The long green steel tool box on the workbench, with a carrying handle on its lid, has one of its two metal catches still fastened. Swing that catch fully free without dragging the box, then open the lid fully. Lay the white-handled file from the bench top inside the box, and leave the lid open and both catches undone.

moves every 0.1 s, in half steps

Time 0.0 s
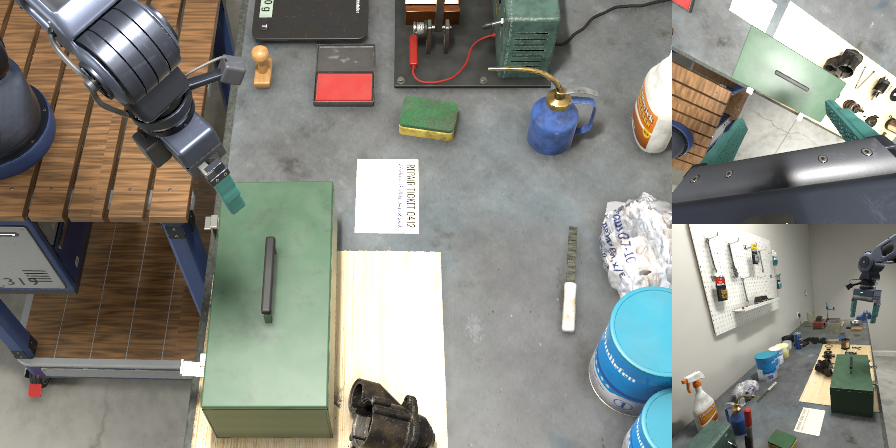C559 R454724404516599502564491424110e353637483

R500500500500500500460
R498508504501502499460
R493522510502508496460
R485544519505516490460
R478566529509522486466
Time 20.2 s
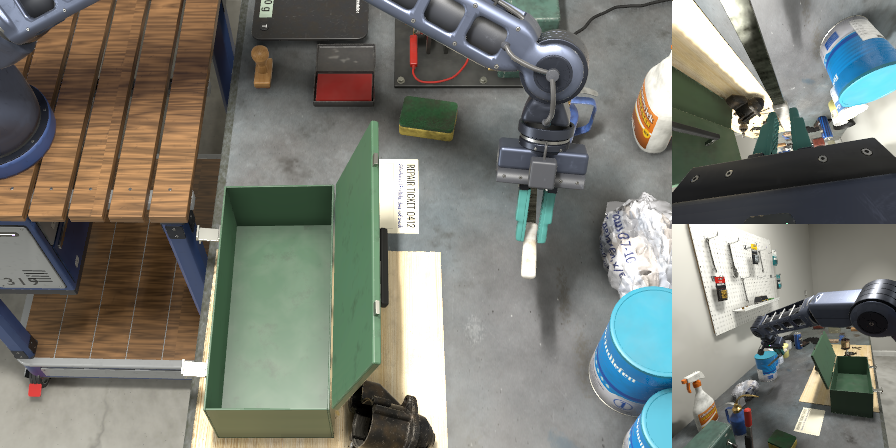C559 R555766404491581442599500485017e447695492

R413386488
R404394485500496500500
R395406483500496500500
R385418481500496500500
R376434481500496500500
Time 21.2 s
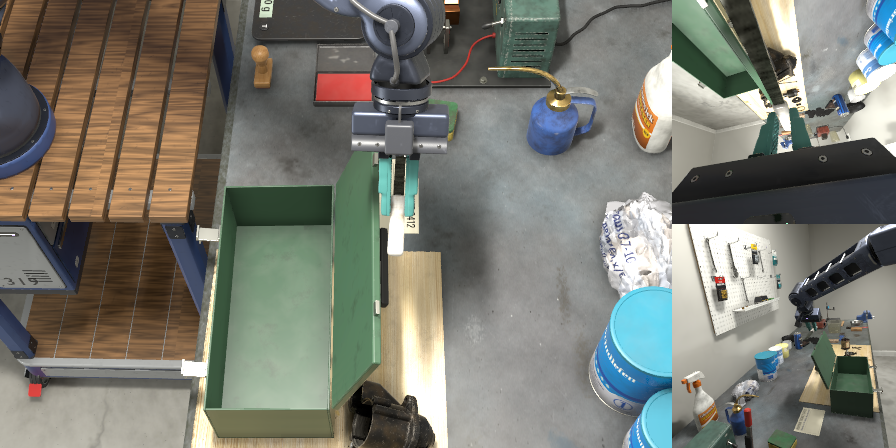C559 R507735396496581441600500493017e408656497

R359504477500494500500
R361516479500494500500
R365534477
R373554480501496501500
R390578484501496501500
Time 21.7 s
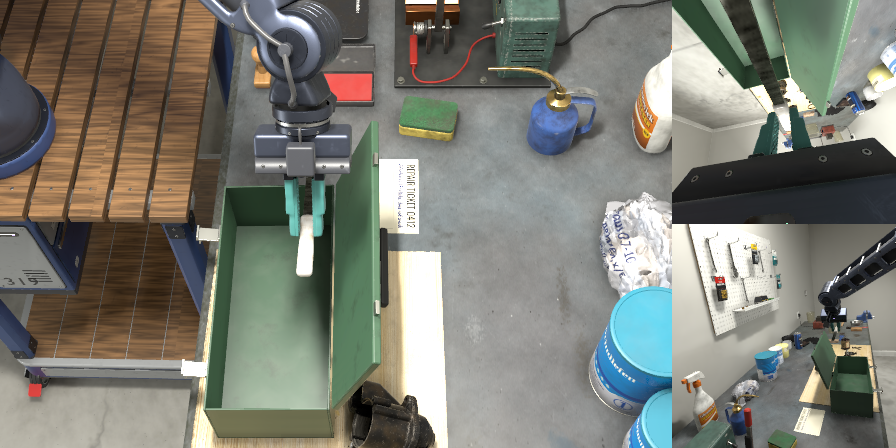C559 R483738392498581441600500496017e388646496

R409598486
R434618490500496500500e514506503
R454628494
R473636497
R486640499
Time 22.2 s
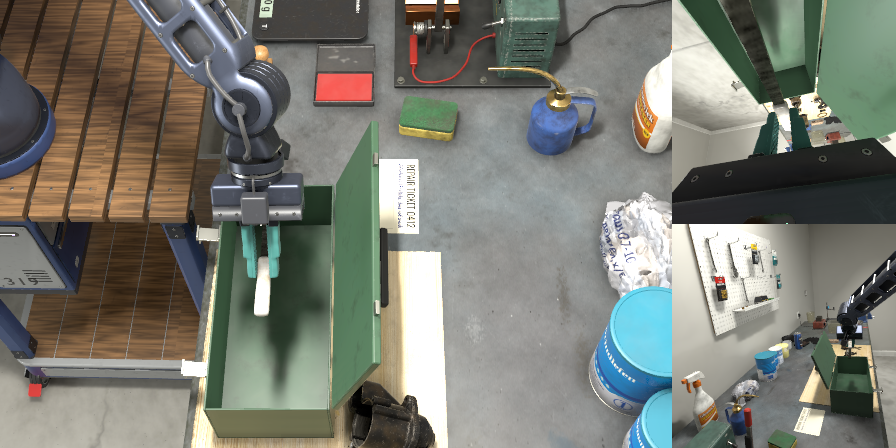C559 R466762389499581441600500499017e391647496

R494642500
R497642500
R499636501
R499630501
R499622501
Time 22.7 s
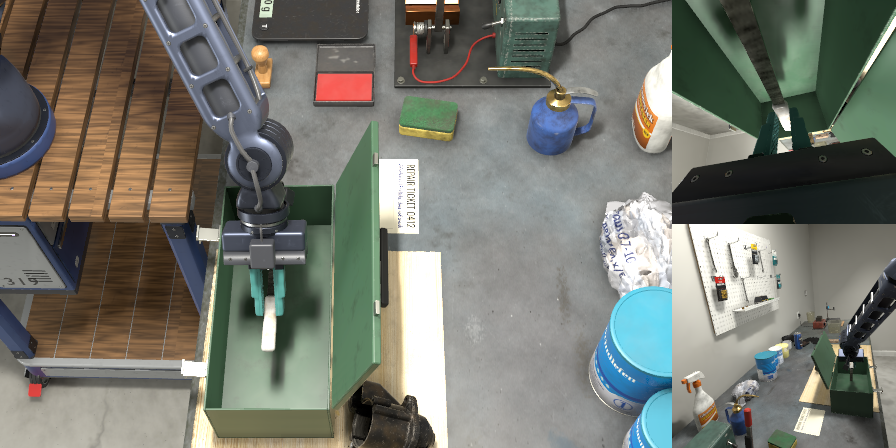C559 R466790389499581441600500499017e411658497

R500612500
R500598500
R500584500
R499566501
R499552501
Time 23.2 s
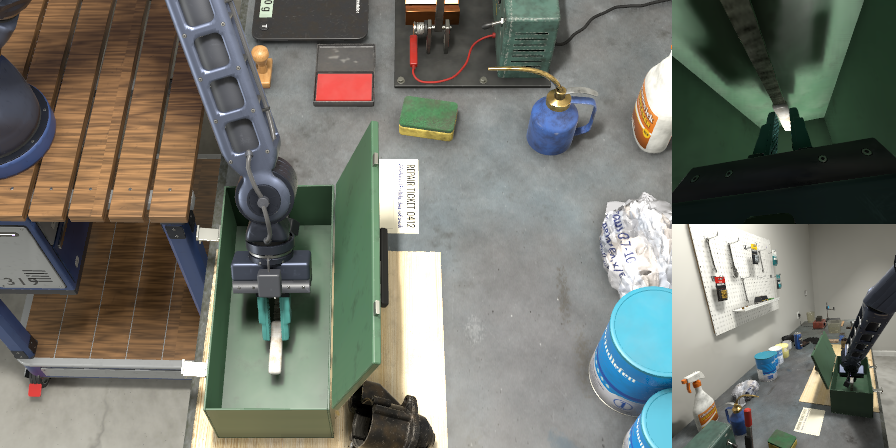C559 R466810389499581441600500499017e426670498

R499540501
R500532500
R500522500
hold
hold
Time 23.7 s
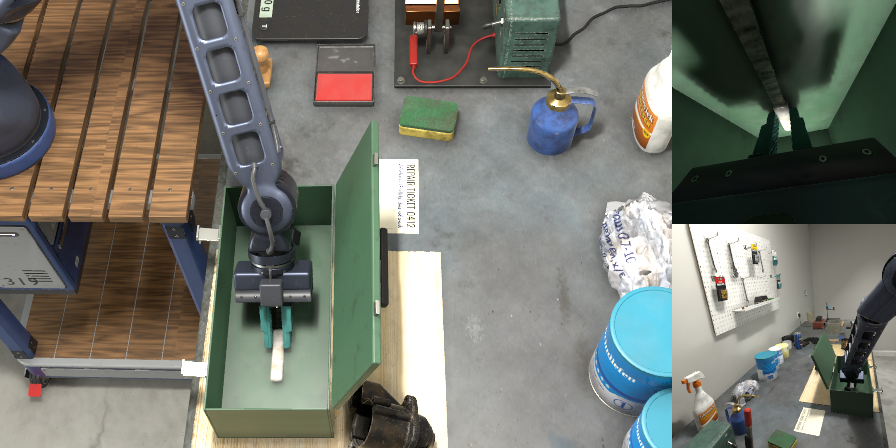C559 R466816389499581441600500499017e431674498

hold
R500500500
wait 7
R500500500500500500533
hold
hold
hold
hold
hold
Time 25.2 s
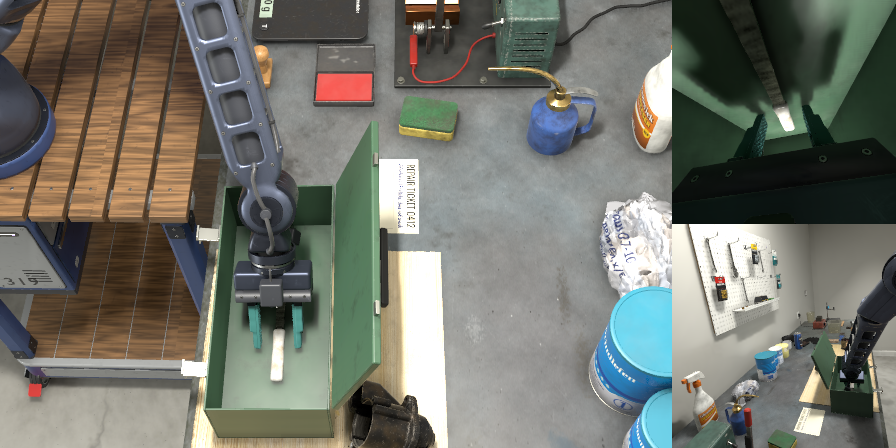C559 R466816389499581441600500499050e431674498

R501496501
R501482507
R501462516
R499436520
R501414521
R501392518
